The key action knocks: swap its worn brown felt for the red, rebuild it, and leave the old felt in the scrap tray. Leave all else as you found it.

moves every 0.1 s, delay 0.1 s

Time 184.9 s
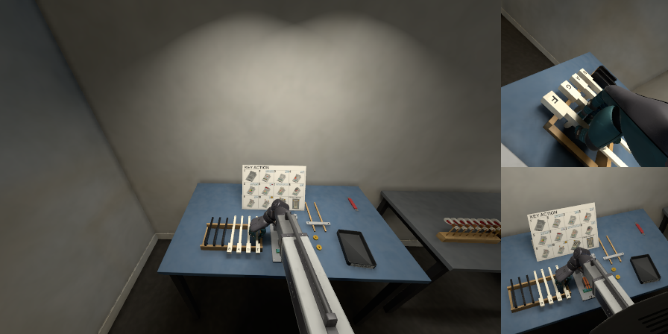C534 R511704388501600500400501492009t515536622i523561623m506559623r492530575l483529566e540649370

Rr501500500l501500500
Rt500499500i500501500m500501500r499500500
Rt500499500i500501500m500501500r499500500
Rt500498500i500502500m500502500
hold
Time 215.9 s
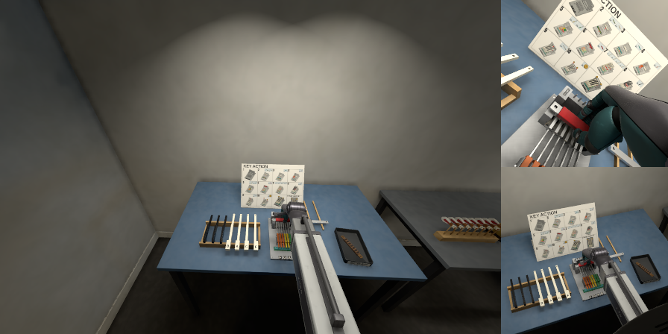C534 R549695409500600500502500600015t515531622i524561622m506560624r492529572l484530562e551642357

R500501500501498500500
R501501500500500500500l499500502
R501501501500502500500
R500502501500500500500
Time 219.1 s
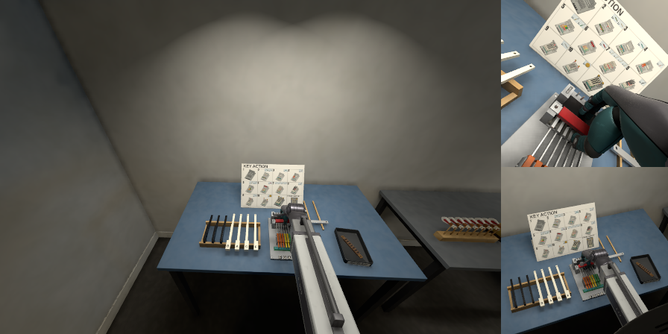C534 R549696409500600500502500600035t516522622i524572623m506573623r492531578l482532570e551643357

R497465499500496500500m500499500
R492467496500491500500
R487480494500486500500
R485492492500483500500
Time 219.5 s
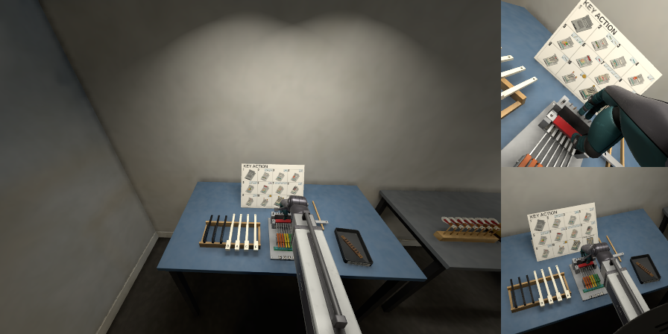C534 R546684408501600500493500600035t516522622i524572623m506573623r492531578l482532570e551633356

R484498492499481501500
R483500492499481501500
R483500492500481501500
R483500492500481501500
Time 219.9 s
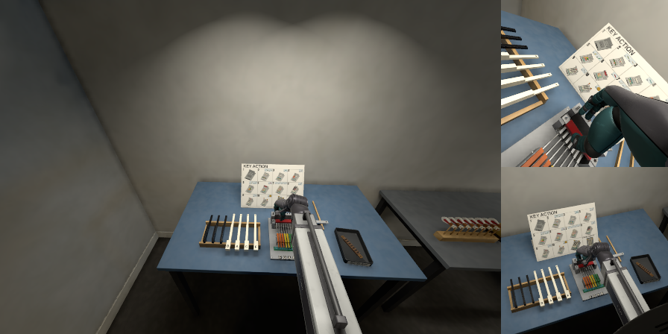C534 R539683404501600500467500594035t515522622i524572623m506573623r492531578l482532570e551631355

R483501492500481501500
R483501492500481501500
R484501491499482501500
R484500491499482500500
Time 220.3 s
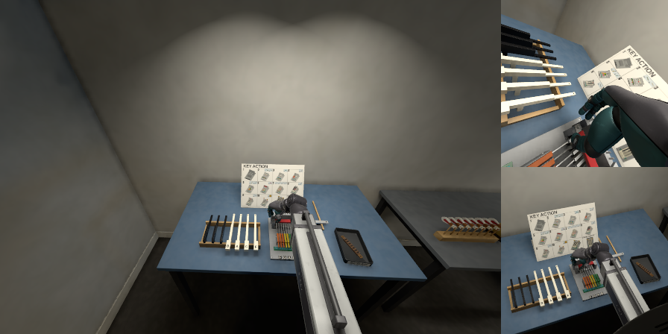C534 R532683401501600500442500582035t515522622i524572623m506573623r492531578l482532570e550631355

R484500492500481500500
R484500492500481501500
R483501492499482501500
R483501492499482501500
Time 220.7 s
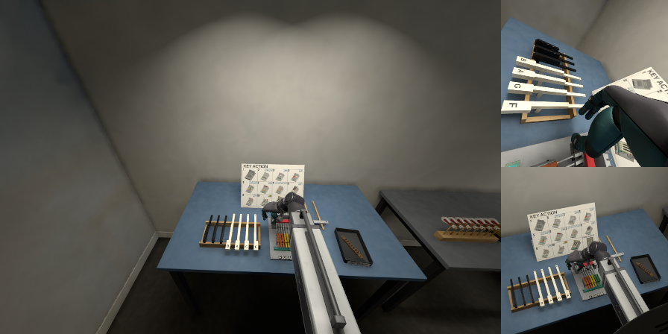C534 R525683397501600501423500563035t515522622i524572623m506573623r492531578l482532570e548631357

R483500492499481500500
R484500492500481500500
R484500492500482501500
R484500491499482501500
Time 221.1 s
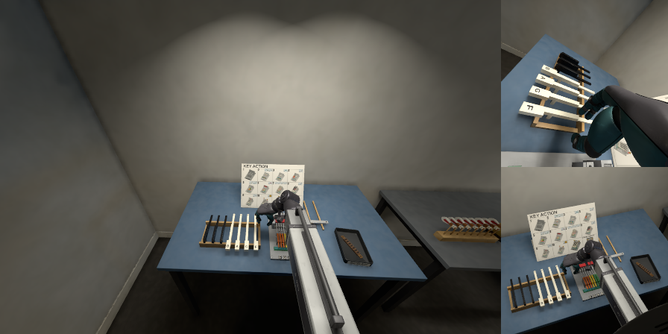C534 R517683393501600501408501540035t515522622i524572623m506573623r492531578l482532570e545631360

R483500492499482500500
R483502492499481500500
R484505492499482501500
R488514494500486501500
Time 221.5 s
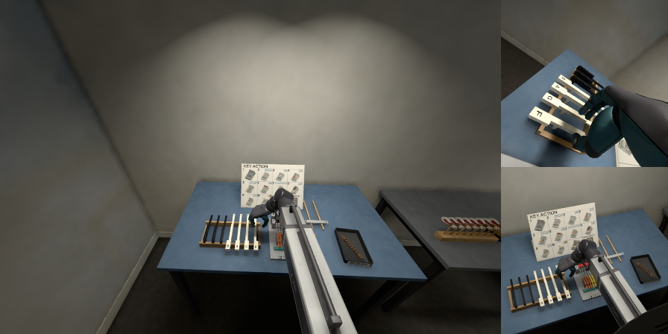C534 R510683389501600500401501514035t515522622i524572623m506573623r492531578l482532570e540632364

R494527497500492500500
R498530499
R500523500
R501512501
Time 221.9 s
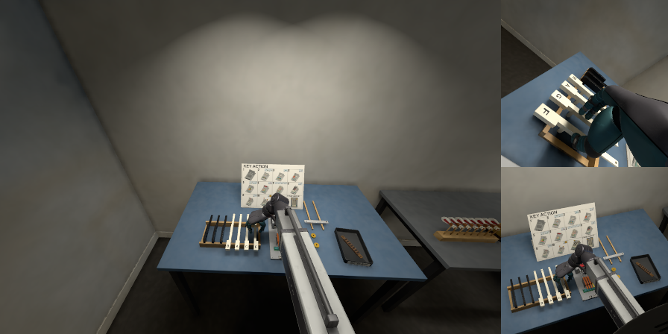C534 R507693388501600500400501503035t515522622i524572623m506573623r492531578l482532570e537639366

R501504501
hold
R501500500
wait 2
Rt500502500i500499500m500498500
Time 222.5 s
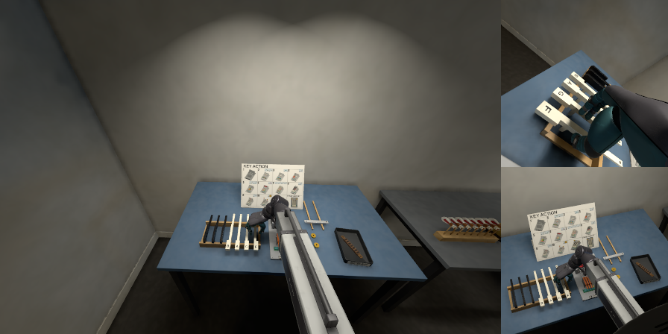C534 R507695388501600500400501504035t515522622i524572623m506573623r492531578l482532570e537642366

Rt500506500i500496500m500495500
hold
Rt499505500i500496500m500495500
Rt499501500i500499500m500499500
Rt500505498i499498500m500497499r500500499l501500500
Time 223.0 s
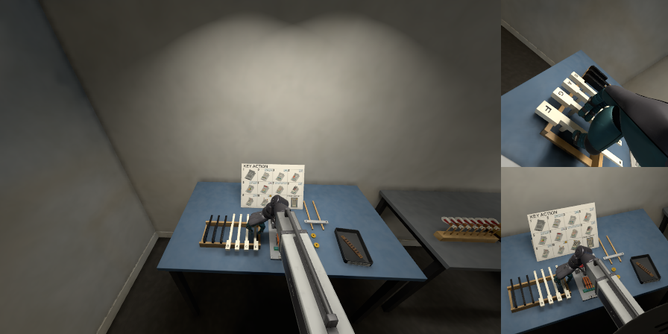C534 R507695388501600500400501504025t515528622i524568623m506568623r492531578l482532570e537642366

Rt500501500i500499500m500499500r499500500l500501501
Rt500501500i499500500
Rt500504499i500498500m500498500r500499499l500500499
Rt500500501i500499500m500499500r501500500l501500500
R501501501t500502500r500500499
R501508501500500501500t500498501r500500501
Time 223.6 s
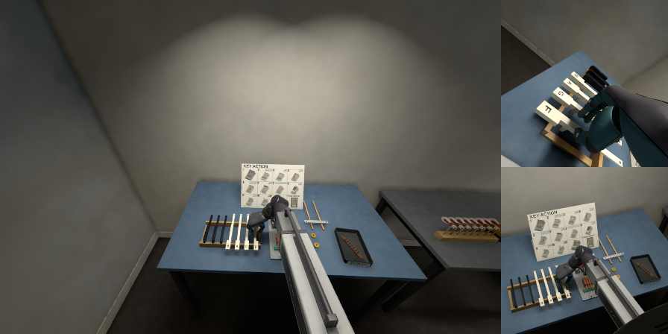C534 R507695388501600500400501504018t515532622i523565623m506565623r492531578l482532570e537642366

R501516501
R501517501
R501513500500499500500t500499500r500500499
R501507500r500500499
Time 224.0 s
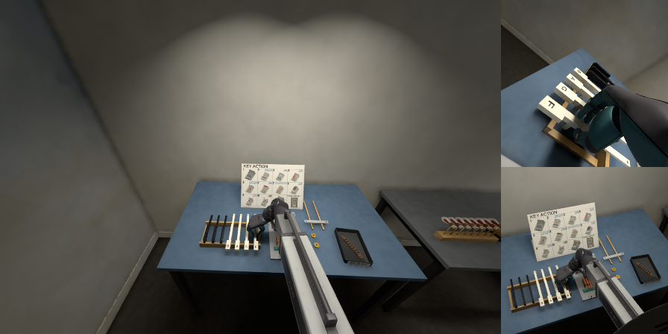C534 R507701388500600500400500504019t515531622i524565623m506565623r492531579l482532570e537646366

hold
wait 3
Rt500504500i500497500m500497500
Rt500506500i500496500m500496500
Ri500495500m500496500
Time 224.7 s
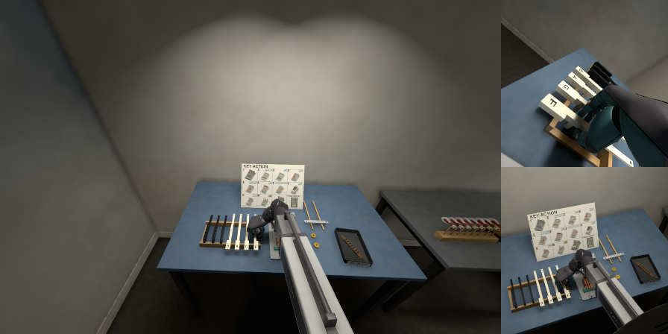C534 R507702388500600500400500503017t515532622i524564623m506563623r492531578l482532570e537648367

Rt500505500i500495499m500495500
Rt500505500i500495499m500495500
Rt500502499i500499500m501500500
Rt501507497i499498500m500498499r500500498
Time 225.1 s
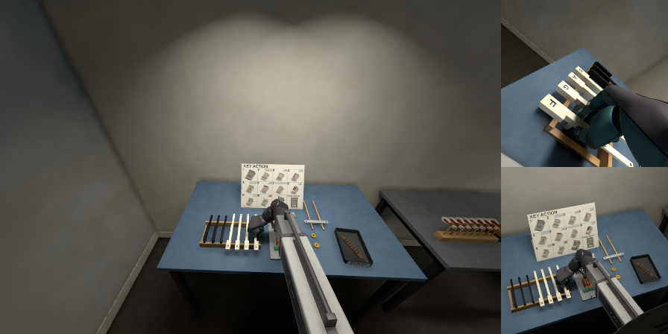C534 R507702388500600500400500503010t515535623i524560622m506560624r492531578l482532570e537648367

Rt501511495i499496499m500496497r500499496l501499497
Rt501512495i499495499m499494497l502499496
Ri499494499r500499496
Rt501511496i499493498m500493497r500499496l502499496
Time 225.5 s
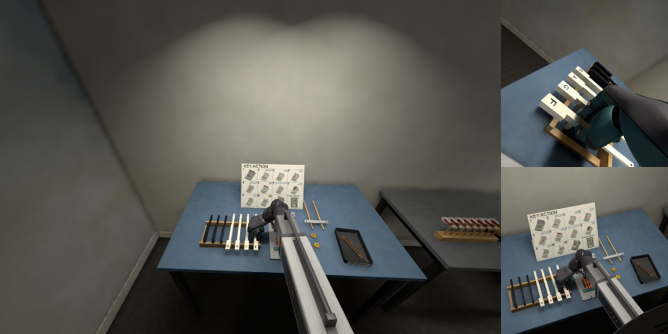C534 R507702388500600500400500503008t515537622i524561622m506560623r492531575l483531567e537648367

Rr500499496l501499496
Rr500499496l501499496
Ri499494499r500499496l501500496
Rr500499496
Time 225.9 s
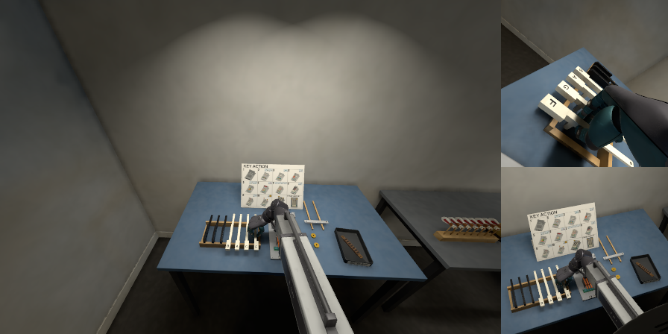C534 R507702388500600500400500503008t515537622i524560622m507560623r492529571l484530562e537648367

Rl501500502
hold
hold
hold
Rl501500503
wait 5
R501492501
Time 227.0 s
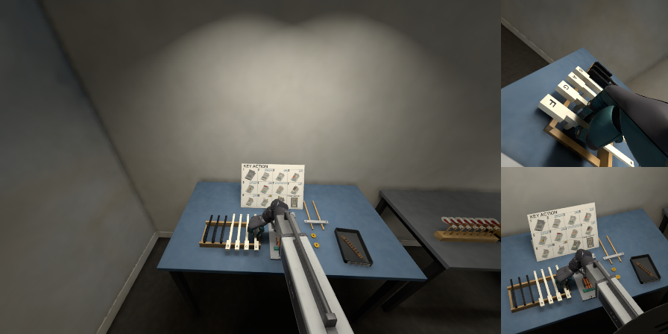C534 R507702388500600500400500503008t515536622i523559622m507560622r492529571l484529562e537648367

R501482501
R501474500
R501472500
R500476501
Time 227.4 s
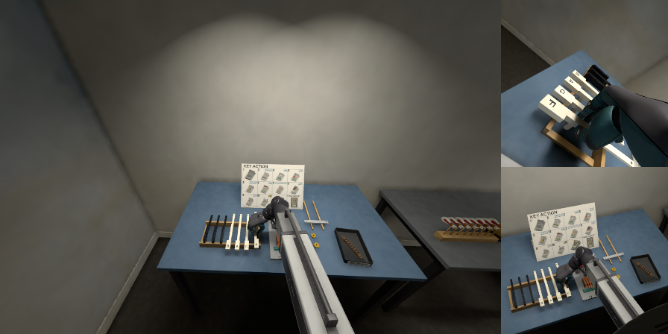C534 R507696388500600500400500503008t515536622i523559622m507560622r492529571l484529562e537642366

R500484501
R501493500
hold
hold
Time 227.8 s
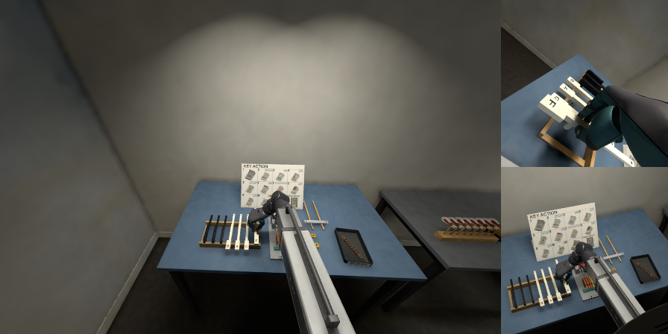C534 R507688388500600500400500503008t515536622i523559622m507560622r492529571l484529562e537636366

hold
R501492501
R504484501
R513478500
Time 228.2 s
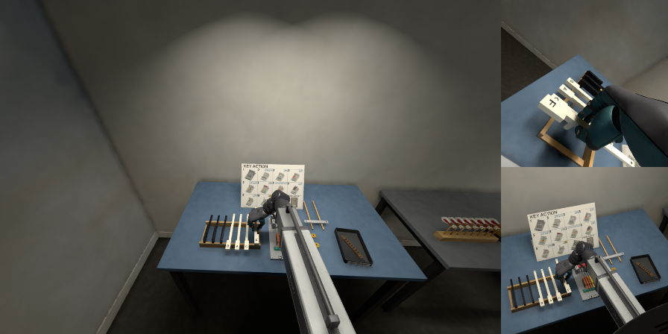C534 R507686388500600500400500503008t515536622i523559622m507560622r492529571l484529562e537635366

R524476498499501501500
R537483497
R545492497499500501500
R549498496499500501500
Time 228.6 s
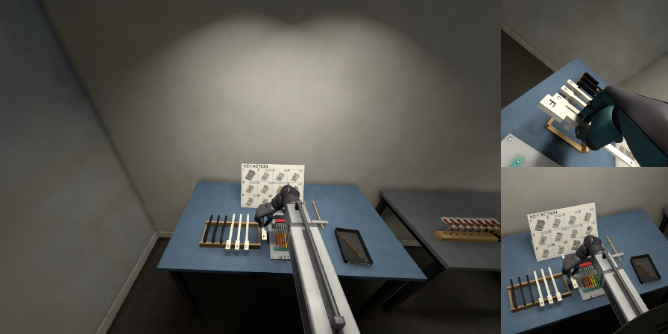C534 R519678387499600500400499504008t515536622i523559622m507560622r492529571l484529562e545628365

R548501496
R539507497499500501500
R527512499
R513513500
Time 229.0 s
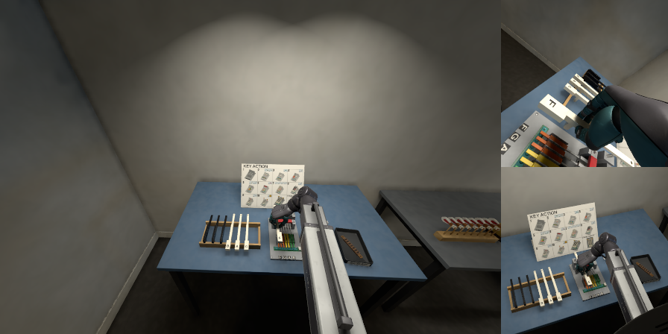C534 R536680385497600499400497504008t515536622i523559622m507560622r492529571l484529562e561629364

R504511500
R501507500
hold
hold
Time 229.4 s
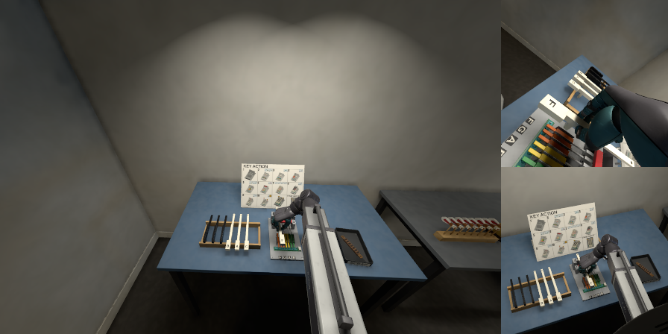C534 R538684385497600498400497504008t515536622i523559622m507560622r492529571l484529562e564633364

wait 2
R500506501499501499500
R500511502498501499500
R500511502498500499500
R500508501498500500500
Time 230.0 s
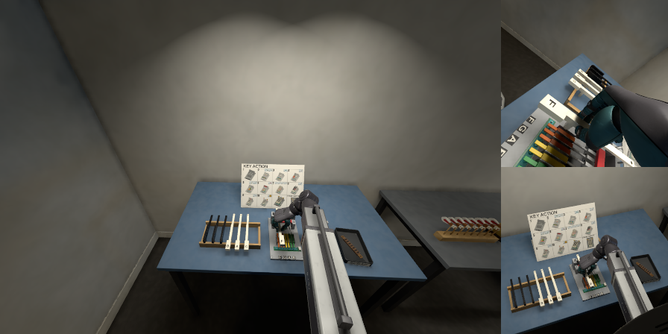C534 R538686385498600497400499505008t515536622i523559622m507560622r492529571l484529562e563635365

R501505500
R501503500
R501502500
R500502500
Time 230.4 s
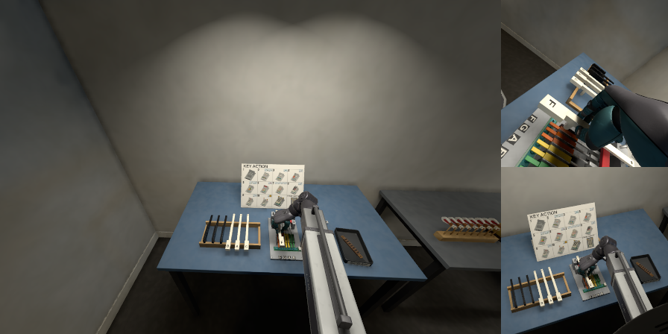C534 R538688385498600495400499505008t515536622i523559622m507560622r492529571l484529562e563637365

R500503501
hold
R501502501
R501502501
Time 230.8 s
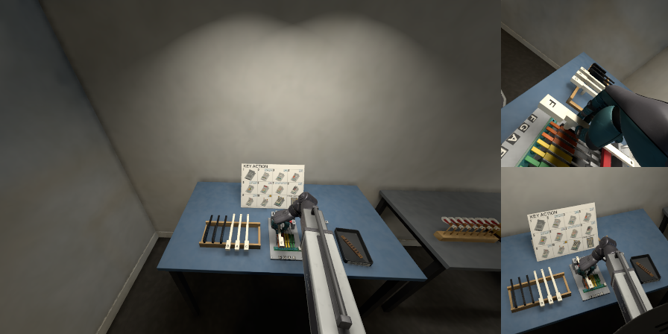C534 R538689385498600496400499505008t515536622i523559622m507560622r492529571l484529562e563638365

R501503501
R500503500
R500503500501500500500
R500504501
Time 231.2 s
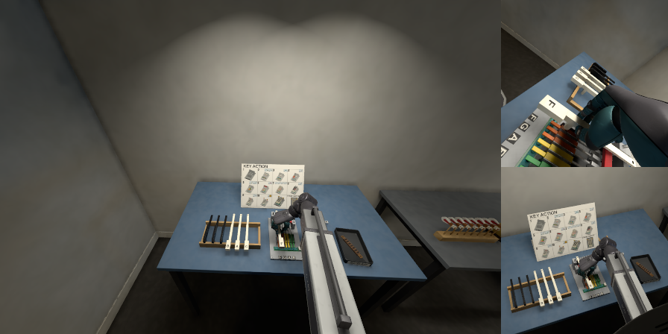C534 R538690385498600496400499505008t515536622i523559622m507560622r492529571l484529562e563639365

R501505501501500500500
R501504500501500500500
R501503500502500500500
hold
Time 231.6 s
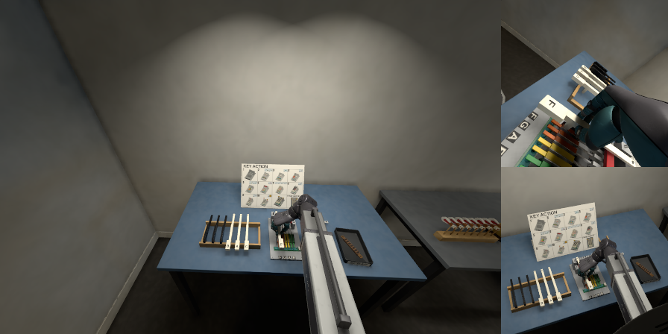C534 R538692385499600497400499505008t515536622i523559622m507560622r492529571l484529562e563640365

hold
hold
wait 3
Rt501506498i500497499m500497498r500500499l500500501
R500501501t499500500i500501500m500499500r500500499l499500500
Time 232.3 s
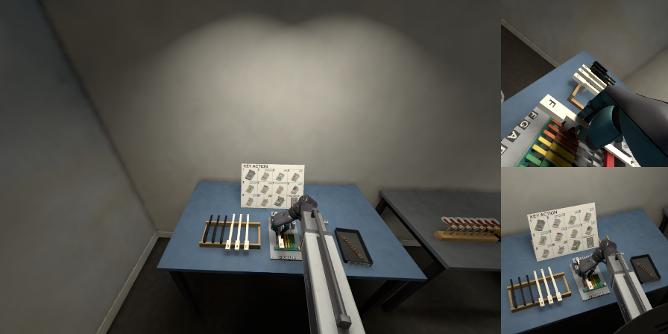C534 R538693385499600498400499505008t515536622i523559622m507560622r492529571l484529562e563640364

Rt500499500m500501500r500500499l501500500
Rm500501500r500500499l501500500
Rt500499500i500501500m500501500r499500500l501500500
Ri500501500m500502500r499500500
Rt500498500i500503501m500503500r499500500
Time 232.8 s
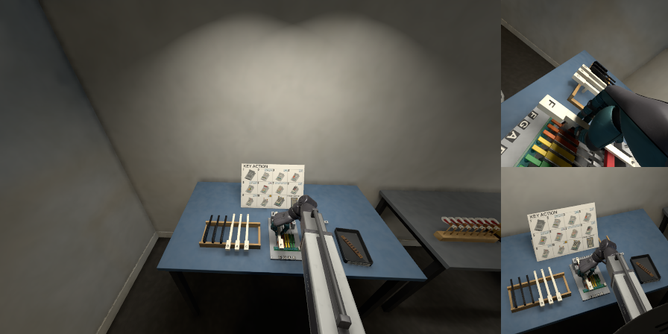C534 R538693385499600498400499505012t515534622i524561623m507561623r492529571l484529562e563640364

R501500500m500502500r501500500
Rt500498500r500501502l500500502
Rr500501503l499502506
hold
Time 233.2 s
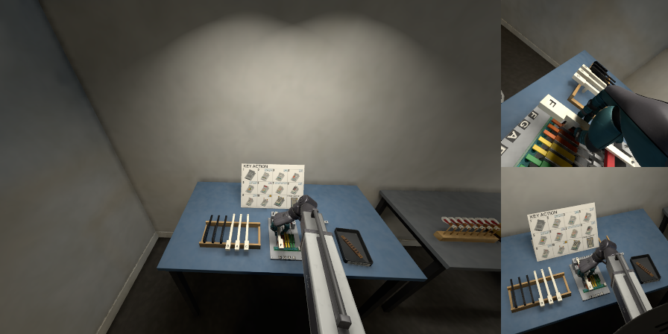C534 R538693385499600498400499505017t515532622i524564623m507564623r492529572l484529563e563640364

Rm499500500r500501503
Rr500501503l500501503
hold
Rr499501502l500501502
Rl500501502
hold
R501496501t500498500i500501500m500501500l500501502
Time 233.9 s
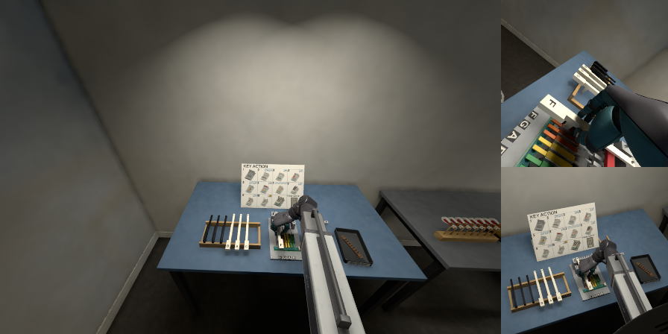C534 R538693385499600498400499505017t515532622i524564623m506564623r491531578l482532569e563640364

R501488501
R496481501
R485475501m500501500
R470478503500500499500
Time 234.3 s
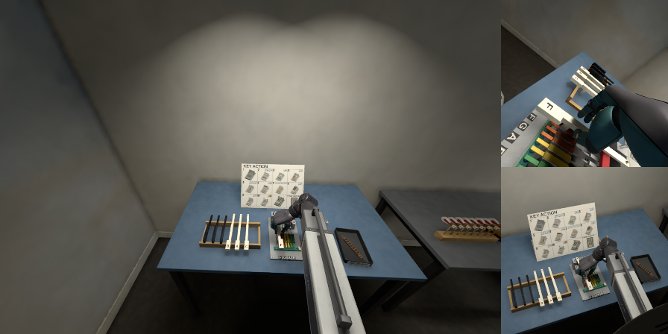C534 R538688385499600498400499505019t515530622i524565623m506564623r491532579l482532570e563637364

R455489504
R446498505
R443501505501499500500
R444502505
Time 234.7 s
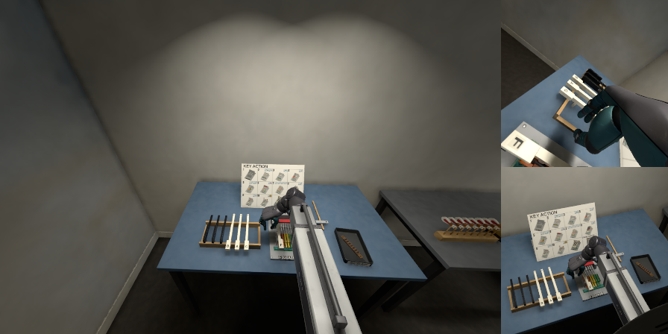C534 R520682386500600498400500505020t515530622i524565623m506565623r491532579l482532570e548631365

R444504505501500500500
R455513504
R475527503
R491531502
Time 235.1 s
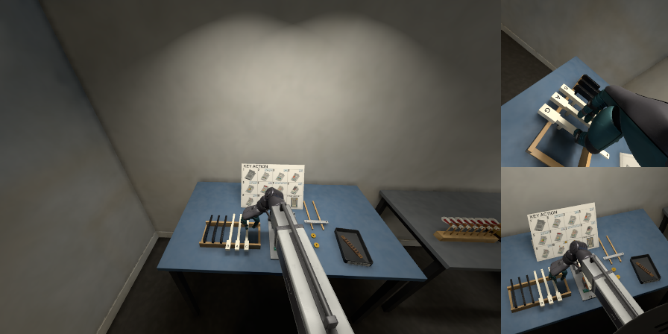C534 R498685388501600499400501504020t515530622i524565623m506565623r491532579l482532570e529633367

R499525501
R501514500
hold
hold
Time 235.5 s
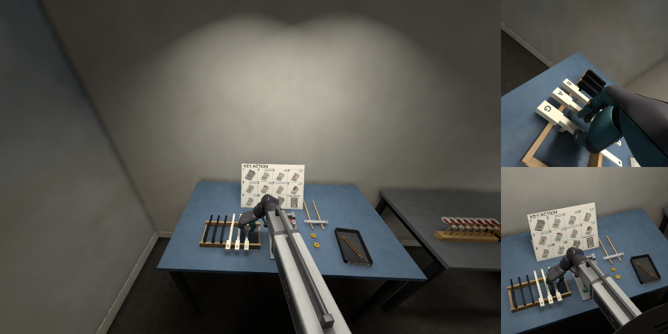C534 R496695388501600500400501504020t515530622i524565623m506565623r491532579l482532570e527642367

hold
hold
hold
R501509501
R502517501500499500500
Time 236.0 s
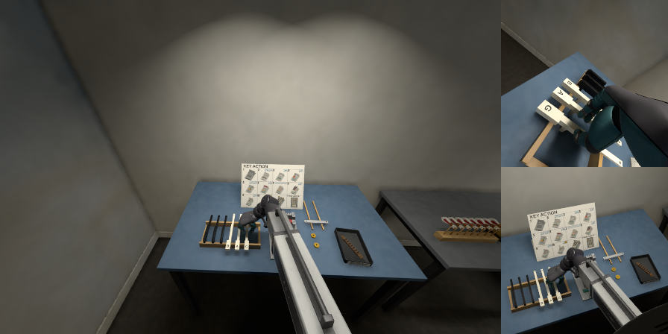C534 R496695388500600500400500504020t515530622i524565623m506565623r491532579l482532570e527642367

R502518501
R501513501
R501507500
R501502500
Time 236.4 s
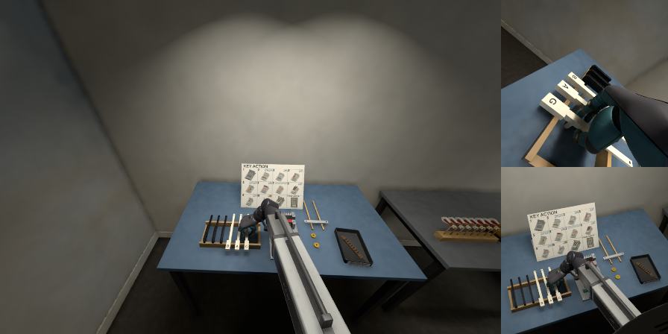C534 R496702389501600500400501503020t515530622i524565623m506565623r491532579l482532570e528647368

R501500501
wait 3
Rt500504500i500495499m500497500
Rt500506500i500493499m500496500
Rm500496500
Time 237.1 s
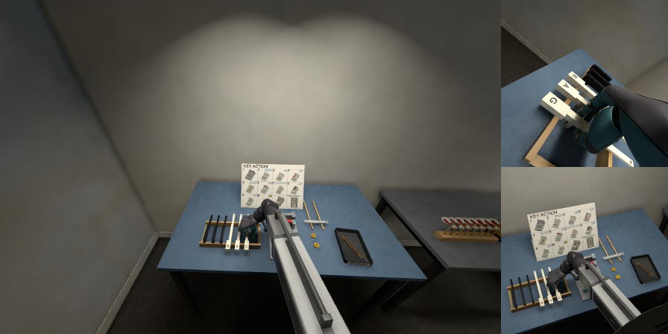C534 R496702389501600500400501503019t515531622i524564623m506565623r491532579l482532570e528648368

Rt500505500i500498500m500496500
Rt500499499i500502500m500496500
Rm500495500
Rt501505498i499497499m500499499r500500499
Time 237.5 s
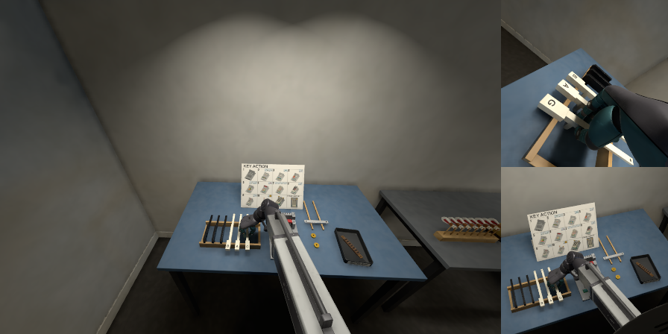C534 R496702389501600500400501503011t515535623i524560622m506560623r491532579l482532570e528648368

Rt501512497i499494499m500499499r500499496l501500498
Rt501516495i499492498m500497498l501499496
Rt501513496m500495498r500499496l502499496
Rt501511496m500494497r500499496l502499496
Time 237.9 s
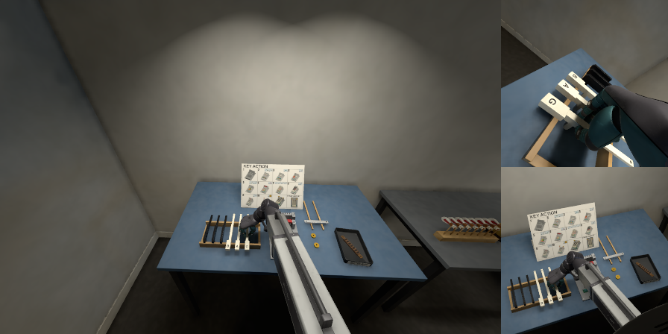C534 R496702389501600500400501503009t515536622i524560622m506560623r491531577l482532568e528648368

Rr500499496l502500496
Rr500499496l501499496
Rr500499496l501499496
Rr500499496l500499496
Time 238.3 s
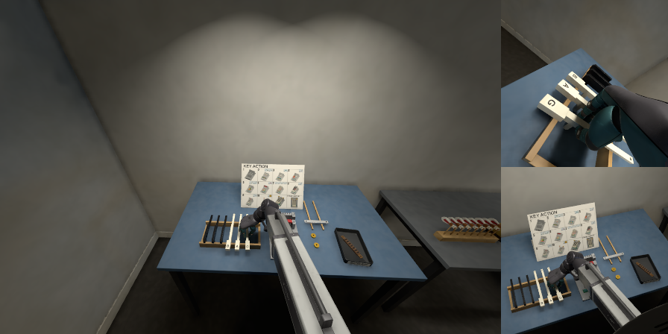C534 R496702389501600500400501503008t515536622i524559622m507560622r491530573l484531563e528648368

Rl501500502
Rt502512496l501500503
hold
hold
Rl501500503
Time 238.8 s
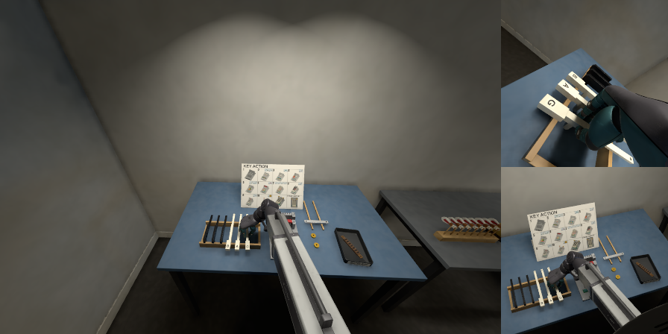C534 R496702389501600500400501503008t515536622i524559622m507560622r491529571l484530561e528648368

hold
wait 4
R501492500
R500482500
R500474501
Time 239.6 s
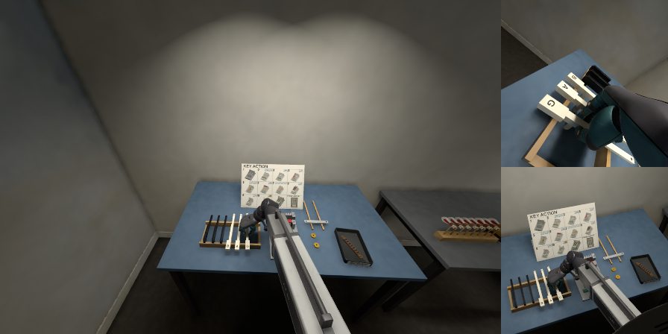C534 R496700388501600500400501503008t515536622i524559622m507560622r491529571l484530562e528647367

R501471501
R501476500
R501485500
R501493501
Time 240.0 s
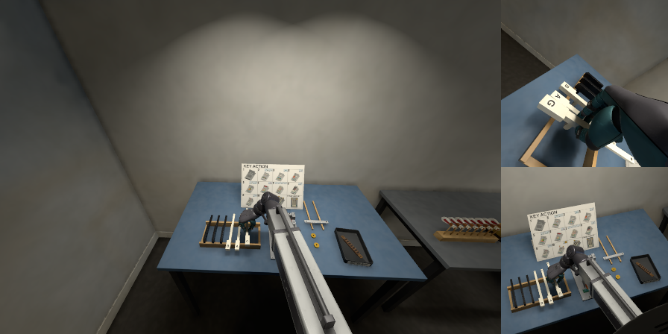C534 R496690388501600500400501503008t515536622i524559622m507560622r491529571l484530562e528638367

hold
hold
hold
R502491500
R506482500
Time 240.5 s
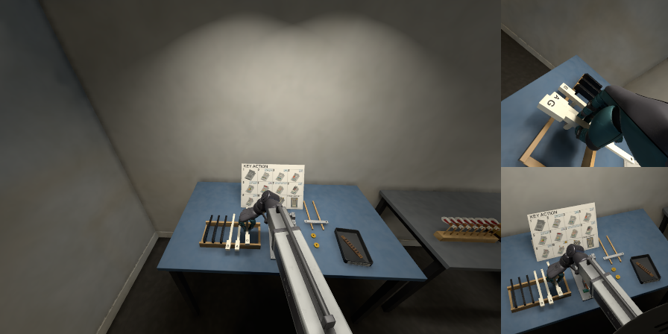C534 R496689389501600500400501503008t515536622i524559622m507560622r491529571l484530562e528636367

R517476499
R530476498500501501500
R543484497499502501500
R552493497
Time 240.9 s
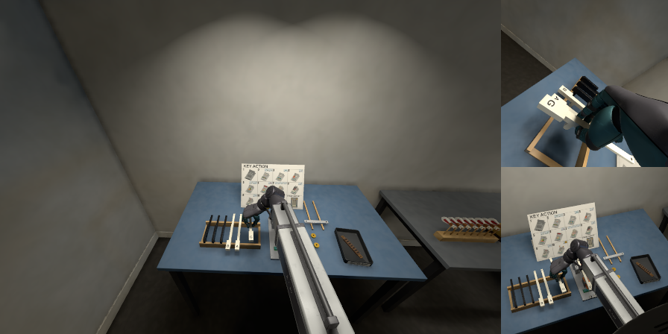C534 R502680388500600500400500504008t515536622i524559622m507560622r491529571l484530562e533629366

R556499497499501500500
R557500497499502500500
R556501496499502500500
R553502496499502500500
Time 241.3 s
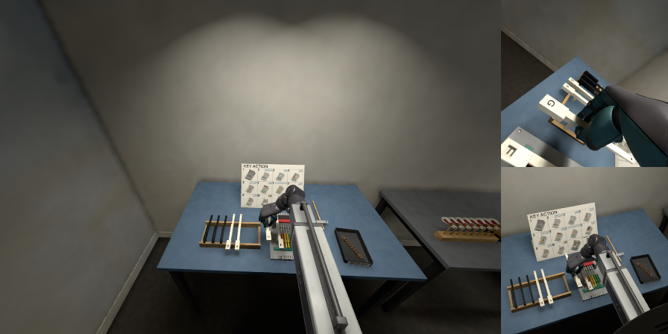C534 R525678386499600499400499507008t515536622i524559622m507560622r491529571l484530562e552628364

R545506497
R534511498
R519514500499500499500
R507513501
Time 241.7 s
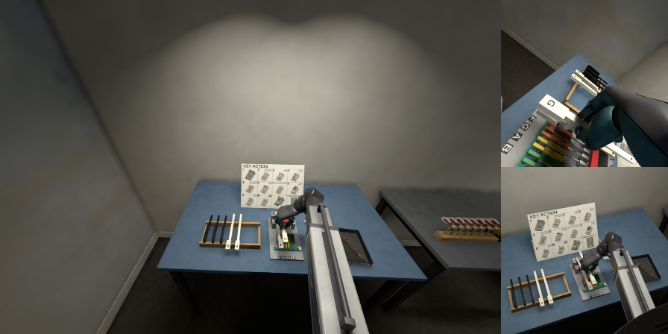C534 R543680385498600499400498509008t515536622i524559622m507560622r491529571l484530562e567630362

R501508501
hold
hold
hold
hold
